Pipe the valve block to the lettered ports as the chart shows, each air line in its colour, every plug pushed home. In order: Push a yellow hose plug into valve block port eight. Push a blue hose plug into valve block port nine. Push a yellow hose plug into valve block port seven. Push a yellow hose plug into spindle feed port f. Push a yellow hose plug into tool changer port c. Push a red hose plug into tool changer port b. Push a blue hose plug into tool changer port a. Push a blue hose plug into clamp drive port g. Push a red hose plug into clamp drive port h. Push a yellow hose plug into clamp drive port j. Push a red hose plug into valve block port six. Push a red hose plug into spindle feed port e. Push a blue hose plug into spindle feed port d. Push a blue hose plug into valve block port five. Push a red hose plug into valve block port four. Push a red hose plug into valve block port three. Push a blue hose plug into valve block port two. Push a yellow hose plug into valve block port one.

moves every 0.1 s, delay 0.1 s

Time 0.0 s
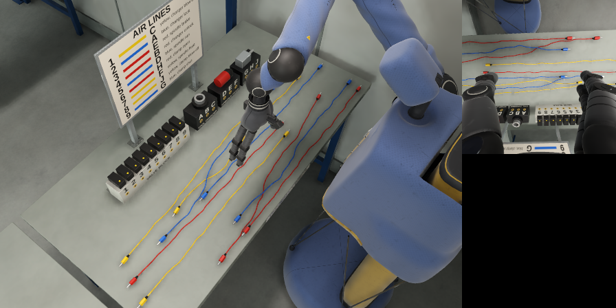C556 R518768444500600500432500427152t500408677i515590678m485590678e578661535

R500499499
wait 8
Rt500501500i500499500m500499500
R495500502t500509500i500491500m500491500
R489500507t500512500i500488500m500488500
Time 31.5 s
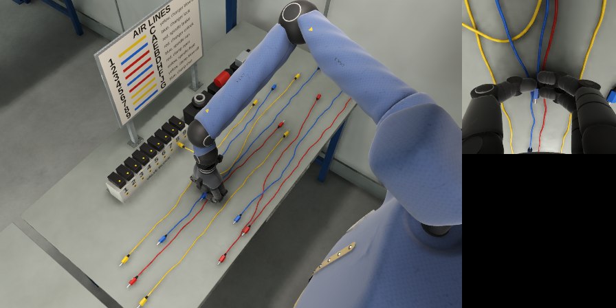C556 R480843438500600500580500439001t500484658i515505660m485511660e548691489

Rt500504498i500499498m500497499
hold
R500498499t500504499i500499499
R500495499t500503499
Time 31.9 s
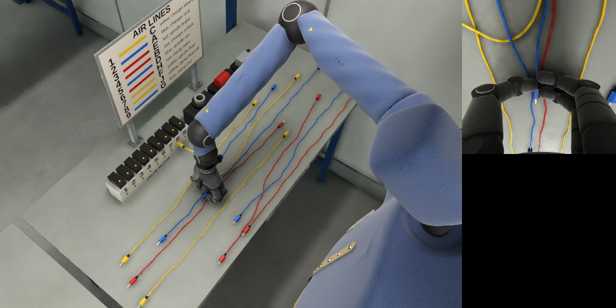C556 R480843438500600500580500439000t500486658i515505659m485510660e548691489

R501490500
R502485501t500503499i500498499m500497499
R502480501500501500500t500504498
R503475503499506499500i500497499m500496498e509485505
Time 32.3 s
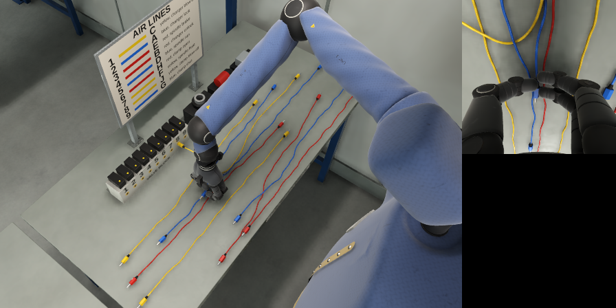C556 R480838438500600500579500439000t500487658i515505659m485510660e549688490

R502472506499511499500t500504498e512485507
R502474509498516499500
R501477514497520499500i500497498
R500479521496524499500t500504498
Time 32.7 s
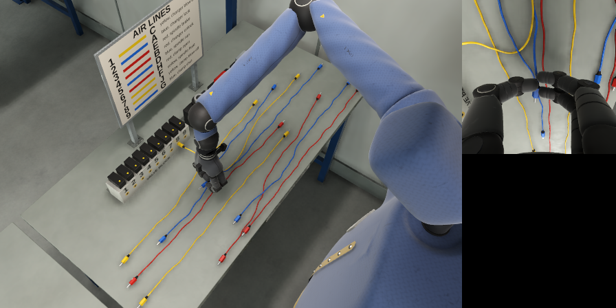C556 R481826443500600497563498422000t500487658i515505660m485510660e558682494

R499481527496527499500e526496511
R498486531496529500500e527500510
R496490532496529500500
R496495532496528501500
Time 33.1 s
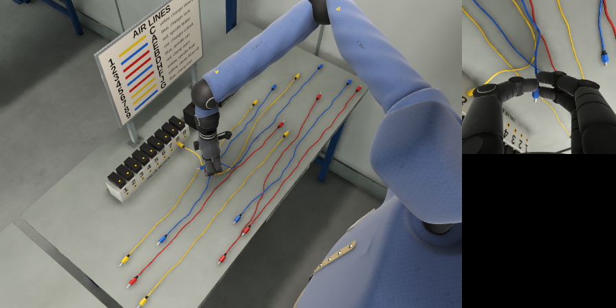C556 R481821454499600492530493405000t500487658i515505659m485510660e566680497

R495498533496528502500
R494501534496529502500e523512507
R493504532497528502500e518513505
R489506530497528503500e516517504
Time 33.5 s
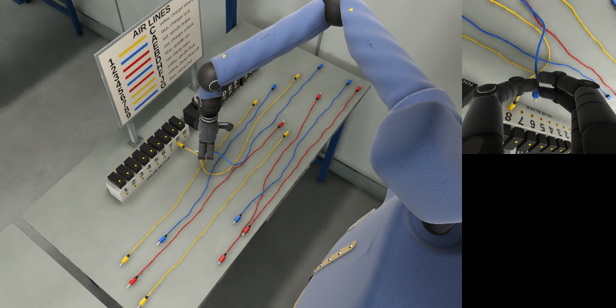C556 R477821471491599488483486402000t500487658i515505659m485510660e579686501

R487509528498528504500e515520503
R485513525499523503500e505518500
R484518520499517502500e497520498
R483517515500510502500e490516496
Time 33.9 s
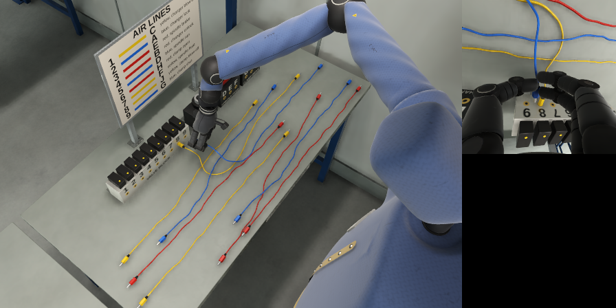C556 R471827483484598489451482415000t500487658i515505659m485510660e581693501

R485514510
R489509505
R495507502
hold
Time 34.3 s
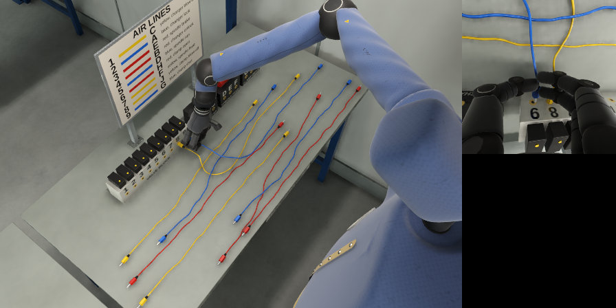C556 R466833487482598490448482416000t500487658i515505659m485510660e577697500

hold
hold
hold
hold
hold
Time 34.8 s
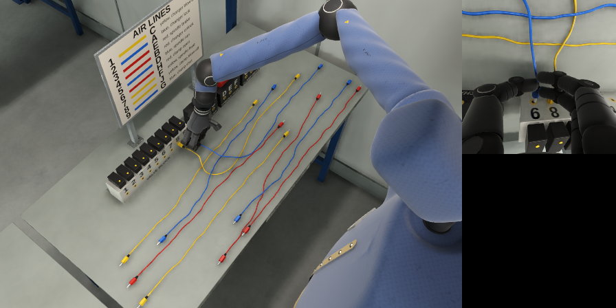C556 R466833487482598490449482416000t500487658i515505659m485510660e577697500

hold
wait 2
R498500499499503500500
R496502500498505500500
R496502501499504500500
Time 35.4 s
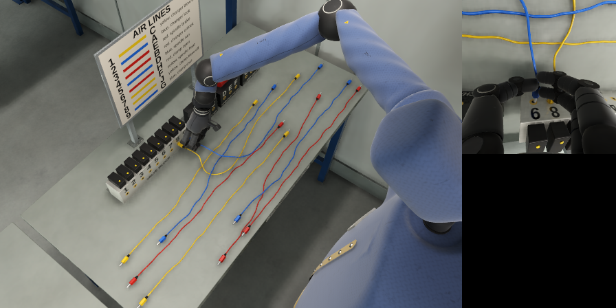C556 R465834487482598489445481418000t500487658i515505659m485510660e577698500

R497501502
R497501501
R497501501
R496499501
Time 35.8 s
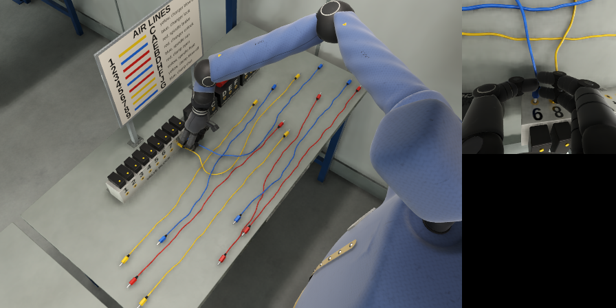C556 R464835488482598489444481419000t500487658i515505659m485510660e576699499

R496498502
hold
Rt500504498
hold
hold
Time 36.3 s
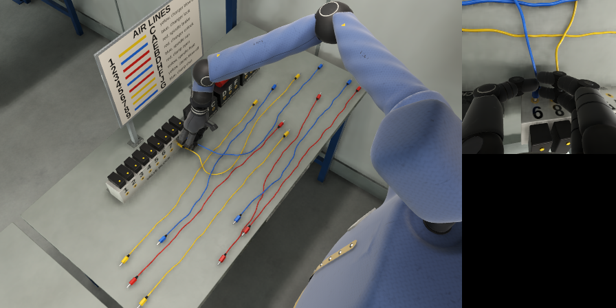C556 R463835488482598489444481419000t500488658i515505659m485510660e575699499

R496498503t500507496i500495497m500493496
R492497505t500509495i500493496m500492496
R490496506
R490497506
R490497506m500491495
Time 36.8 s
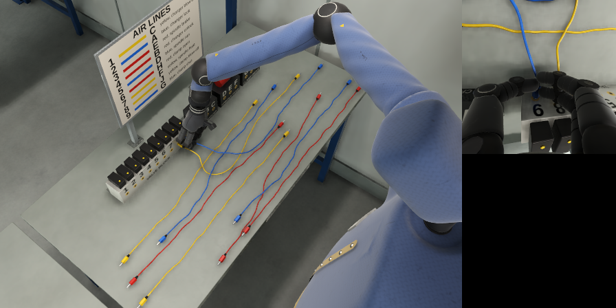C556 R461835490482598489444481419000t500488658i515505659m485510660e573700498

R491498505
hold
R492497504
R495497502
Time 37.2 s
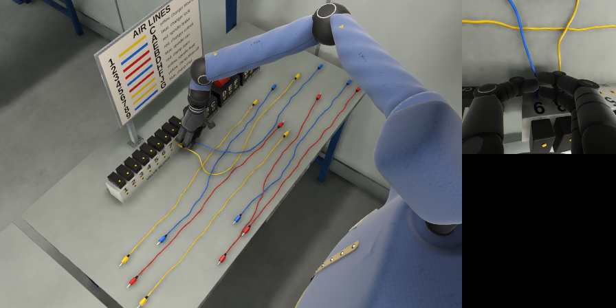C556 R461835490482598489444481419000t500489658i515504659m485511660e572700498

R498497499500500500500
R500497497
R501497497
R501497497
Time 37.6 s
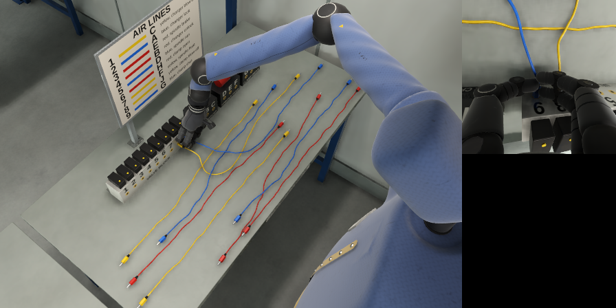C556 R461835490482598489444481419000t500488658i515504659m485510660e573700499

hold
hold
hold
R501498498t500504497i500499498m500496497
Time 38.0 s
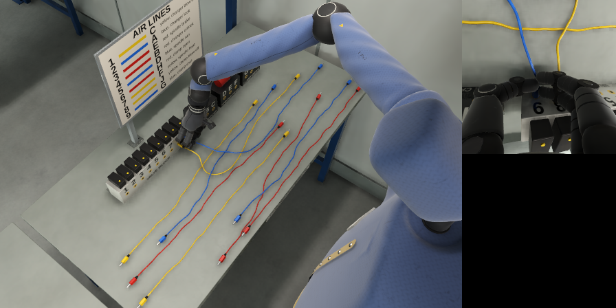C556 R461834490482598489444481419000t500489658i515504659m485510660e573700499

Rt500495500i500510501m500505499
Rt500489501i500517501m500511499
Rt500488501i500517501m500512500
Rt500492501i500510501
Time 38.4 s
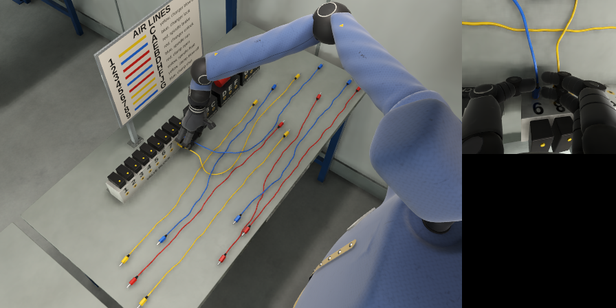C556 R461834490482598489444481419017t500479658i515518660m485519660e574699499

Rt500497500
Rm500501500
hold
R501498498
hold
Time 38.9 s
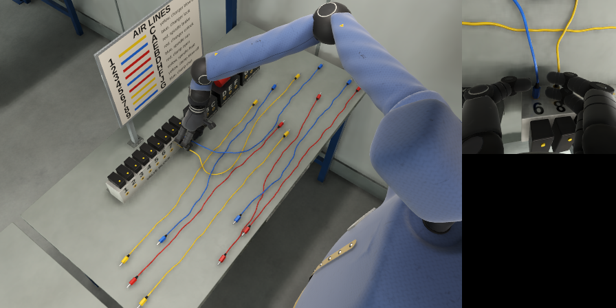C556 R462834490482598489444481419024t500476658i515522660m485522660e574699499

R504494496
R507488493e504493502
R512481488500499500500
R515476481500498500500
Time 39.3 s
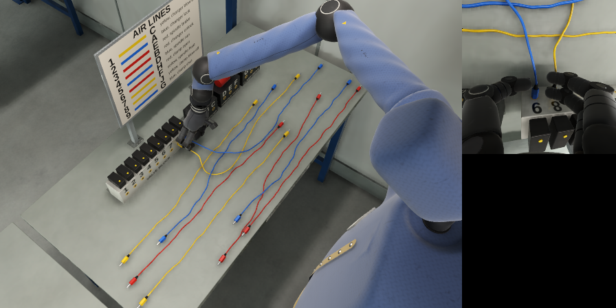C556 R465830487482598489445481419024t500476658i515522660m485522660e577696500

R510475468500494499500
R501476456501489498500
R488482446502482497500e469488492
R479489443502476497500e453487486
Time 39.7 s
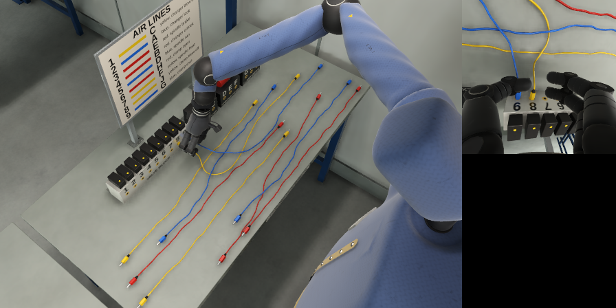C556 R465821470485598488458483411024t500476658i515522660m485522660e574691499

R473493441502474497500
R471495443503473497500
R472499444503473497500
R470497444503473498500e441494469
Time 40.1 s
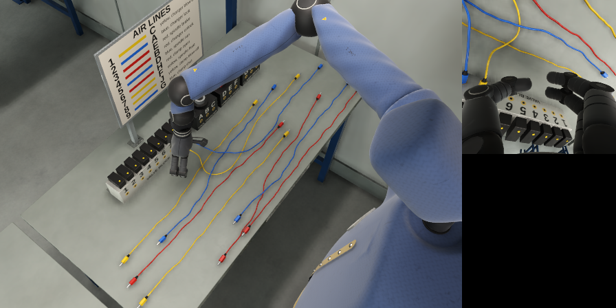C556 R453819446494599488496488401024t500476658i515522660m485522660e550687490

R470498445504474499500e441492466
R470498444504474499500
R470498445504474500500
R470499444504473500500e447493458
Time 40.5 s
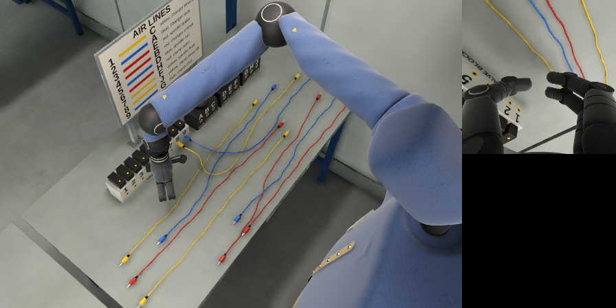C556 R440819423499600492535493407024t500476658i515522660m485522660e526684474

R471500445504473500500e448491453
R470499445504474501500
R470502443503475501500
R470502445503476502500
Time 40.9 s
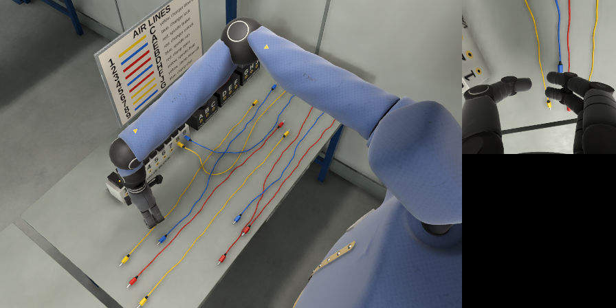C556 R426820399502600497569497428024t500476658i515522660m485522660e504681453

R473506450502481502500
R478510458502488502500e473508460
R485514471501494501500e480510469
R491515482e488514480
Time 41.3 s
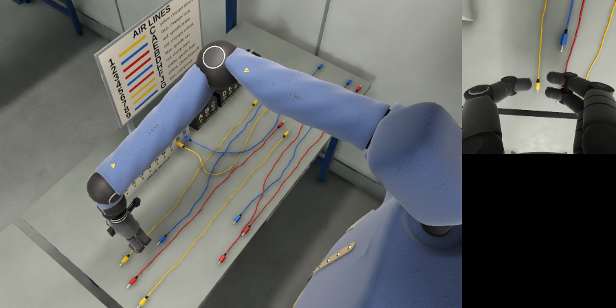C556 R416824381501600500583500444024t500476658i515522660m485522660e492683435

R496512491500500501500
R500508497
hold
R501500500
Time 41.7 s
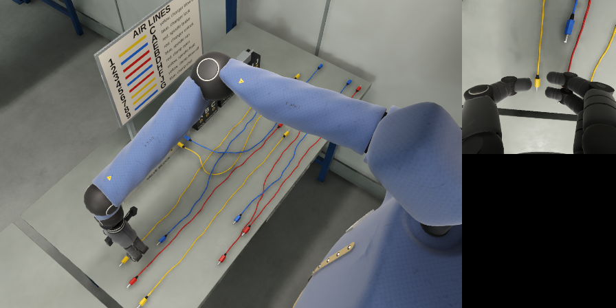C556 R415829379500600500583500444024t500476658i515522660m485522660e491686433

hold
hold
hold
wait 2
R499507497
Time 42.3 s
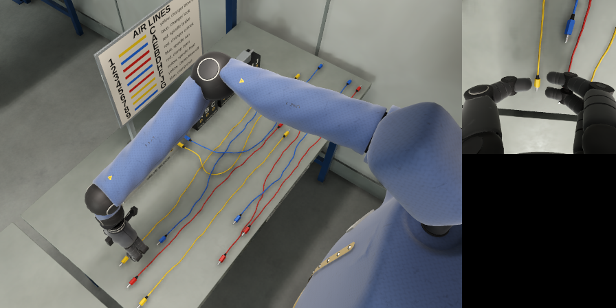C556 R415829379500600500583500444024t500476658i515522660m485522660e491686433

R497516496
R497522495500499500500
R496523496
R498520496
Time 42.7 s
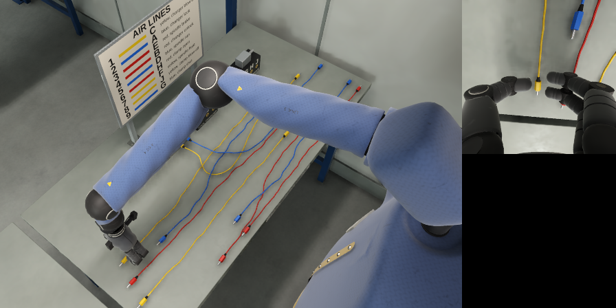C556 R414836378500600500583500444024t500476658i515522660m485522660e490691431

R500515498
R501509499
R501505499
R501502499
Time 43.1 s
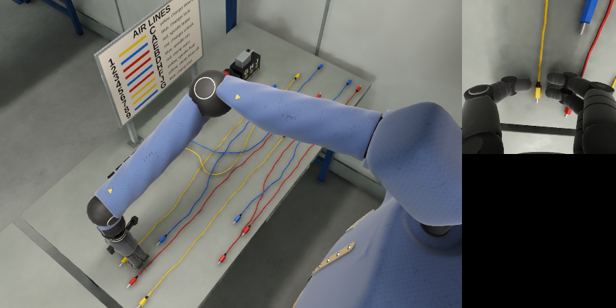C556 R413843378500600500583500444024t500476658i515522660m485522660e489697428

hold
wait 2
Rt500506500i500495500m500495500
hold
Ri500495500m500495500
